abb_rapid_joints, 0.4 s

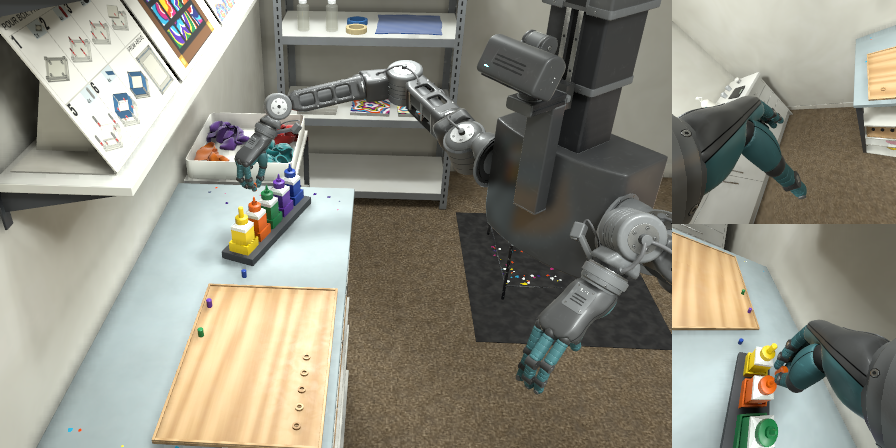R joints 60 110 -69 88 122 -51 -37, 394 -686 194, 0 0 -100, 99 13 0, 4, tips 15 36 124, 24 54 125, 6 56 125, -10 42 57. L joints 83 79 -47 123 82 -93 41, 451 339 378, 1 0 -100, -100 0 -1, 96, tips 15 12 123, 21 -106 124, 4 -106 125, -13 -107 122. Torso joints 505. Base. Camera 1149 761 1103, -49 -69 -54, -81 58 0
T_ROB_R: MoveAbsJ [59.6,109.6,-69.1,88.0,121.6,-50.6,-36.6], vmax, fine, tool0;
T_ROB_R: g_MoveTo 4.3;
T_ROB_R: Set_thumb [14.9,35.8,123.7];
T_ROB_R: Set_index [23.9,53.9,124.8];
T_ROB_R: Set_middle [5.8,56.3,124.7];
T_ROB_R: Set_ring [-10.4,42.5,56.6];
T_ROB_L: MoveAbsJ [82.6,78.7,-47.5,123.1,82.4,-92.9,41.2], vmax, fine, tool0;
T_ROB_L: g_MoveTo 96.0;
T_ROB_L: Set_thumb [15.0,12.0,123.1];
T_ROB_L: Set_index [21.1,-105.7,124.2];
T_ROB_L: Set_middle [4.0,-106.2,125.3];
T_ROB_L: Set_ring [-12.6,-106.9,121.5];
Set_torso [505.3];
Set_base [0.0,0.0,0.0];

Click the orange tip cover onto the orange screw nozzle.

T_ROB_R: MoveAbsJ [59.6,109.0,-70.3,86.5,122.0,-49.9,-37.9], vmax, fine, tool0;
T_ROB_R: g_MoveTo 0.0;
T_ROB_R: Set_thumb [15.5,45.4,120.6];
T_ROB_R: Set_index [22.7,49.5,123.2];
T_ROB_R: Set_middle [5.7,51.3,122.4];
T_ROB_R: Set_ring [-10.4,42.5,56.5];
Set_base [0.1,-0.1,0.0];
